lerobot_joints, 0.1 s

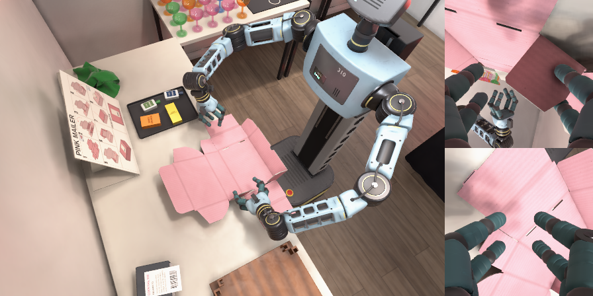R joints 65 40 -64 79 -88 96 81, 502 -178 916, -22 30 -93, -67 64 37, 28, tips 19 -21 131, 19 24 131, -19 23 131, -19 -24 131. L joints 74 40 -94 58 -34 71 7, 546 147 893, -12 -81 -57, 97 3 -24, 74, tips 19 45 131, 19 -45 131, -19 -45 131, -19 45 131. Torso joints 698. Base. Camera 836 417 1886, -26 -42 -87, -86 50 2
{"right_j1.pos": 65.4, "right_j2.pos": 40.0, "right_j3.pos": -64.1, "right_j4.pos": 79.3, "right_j5.pos": -88.3, "right_j6.pos": 95.7, "right_j7.pos": 80.5, "right_grip.pos": 25, "right_thumb_x.pos": 18.6, "right_thumb_y.pos": -20.9, "right_thumb_z.pos": 131.0, "right_index_x.pos": 18.6, "right_index_y.pos": 23.7, "right_index_z.pos": 131.1, "right_middle_x.pos": -18.6, "right_middle_y.pos": 23.3, "right_middle_z.pos": 131.1, "right_ring_x.pos": -18.6, "right_ring_y.pos": -24.0, "right_ring_z.pos": 131.1, "left_j1.pos": 73.8, "left_j2.pos": 40.3, "left_j3.pos": -94.3, "left_j4.pos": 58.1, "left_j5.pos": -34.2, "left_j6.pos": 70.7, "left_j7.pos": 6.9, "left_grip.pos": 66, "left_thumb_x.pos": 18.7, "left_thumb_y.pos": 45.2, "left_thumb_z.pos": 130.9, "left_index_x.pos": 18.6, "left_index_y.pos": -44.8, "left_index_z.pos": 131.2, "left_middle_x.pos": -18.6, "left_middle_y.pos": -44.8, "left_middle_z.pos": 131.3, "left_ring_x.pos": -18.6, "left_ring_y.pos": 45.1, "left_ring_z.pos": 131.2, "t1.pos": 698.1, "forward.pos": 0.0, "left.pos": 0.0, "turn_left.pos": 0.0}

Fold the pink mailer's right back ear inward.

{"right_j1.pos": 58.9, "right_j2.pos": 44.0, "right_j3.pos": -58.6, "right_j4.pos": 74.4, "right_j5.pos": -83.0, "right_j6.pos": 83.6, "right_j7.pos": 99.6, "right_grip.pos": 17, "right_thumb_x.pos": 18.6, "right_thumb_y.pos": -15.9, "right_thumb_z.pos": 131.0, "right_index_x.pos": 18.6, "right_index_y.pos": 18.7, "right_index_z.pos": 131.1, "right_middle_x.pos": -18.6, "right_middle_y.pos": 18.3, "right_middle_z.pos": 131.1, "right_ring_x.pos": -18.6, "right_ring_y.pos": -19.0, "right_ring_z.pos": 131.1, "left_j1.pos": 73.8, "left_j2.pos": 40.3, "left_j3.pos": -94.3, "left_j4.pos": 58.1, "left_j5.pos": -34.2, "left_j6.pos": 70.7, "left_j7.pos": 6.8, "left_grip.pos": 66, "left_thumb_x.pos": 18.2, "left_thumb_y.pos": 44.8, "left_thumb_z.pos": 131.0, "left_index_x.pos": 18.6, "left_index_y.pos": -45.2, "left_index_z.pos": 131.2, "left_middle_x.pos": -18.6, "left_middle_y.pos": -45.2, "left_middle_z.pos": 131.2, "left_ring_x.pos": -18.6, "left_ring_y.pos": 44.7, "left_ring_z.pos": 131.2, "t1.pos": 698.1, "forward.pos": 0.0, "left.pos": 0.1, "turn_left.pos": 0.0}
